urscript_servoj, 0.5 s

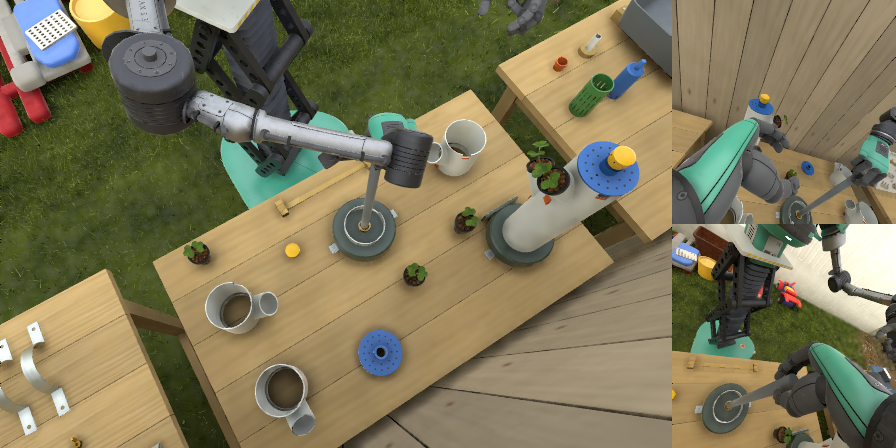R joints 100 52 -108 73 135 -90 -104, 461 -272 438, 0 0 -100, -51 86 0, 12, tips 15 34 124, 24 59 125, 6 63 125, -10 40 62, -21 39 56. L joints 46 34 -34 94 85 -54 40, 542 25 534, -18 -86 -48, -98 21 0, 46, tips 15 -16 124, 23 -77 125, 6 -77 125, -10 -40 66, -22 -39 60. Torso joints 427. Base. Camera 571 -629 1138, -16 29 -95, 88 48 0
servoj([1.7383, 0.9097, -1.8851, 1.2774, 2.3499, -1.5729, -1.8107]) # right
rq_move(223) # right
set_thumb([0.015, 0.034, 0.124]) # right
set_index([0.024, 0.059, 0.125]) # right
set_middle([0.006, 0.063, 0.125]) # right
set_ring([-0.010, 0.040, 0.062]) # right
set_little([-0.021, 0.039, 0.056]) # right
servoj([0.8057, 0.5964, -0.6012, 1.6433, 1.4777, -0.9402, 0.7036]) # left
rq_move(134) # left
set_thumb([0.015, -0.016, 0.124]) # left
set_index([0.023, -0.077, 0.125]) # left
set_middle([0.006, -0.077, 0.125]) # left
set_ring([-0.010, -0.040, 0.066]) # left
set_little([-0.022, -0.039, 0.060]) # left
set_torso([0.427])
set_base([0.000, 0.000, 0.0000])

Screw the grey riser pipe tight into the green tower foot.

servoj([1.9141, 1.2840, -2.0117, 1.7943, 2.0423, -0.9067, -0.7062]) # right
rq_move(255) # right
set_thumb([0.018, 0.052, 0.118]) # right
set_index([0.022, 0.049, 0.121]) # right
set_middle([0.006, 0.054, 0.122]) # right
set_ring([-0.009, 0.041, 0.057]) # right
set_little([-0.021, 0.041, 0.052]) # right
servoj([0.8099, 0.5951, -0.6019, 1.6428, 1.4762, -0.9419, 0.7065]) # left
set_thumb([0.015, -0.017, 0.124]) # left
set_index([0.023, -0.078, 0.125]) # left
set_middle([0.006, -0.078, 0.125]) # left
set_ring([-0.010, -0.041, 0.066]) # left
set_little([-0.021, -0.039, 0.060]) # left
set_torso([0.426])
set_base([0.000, 0.000, 0.0001])
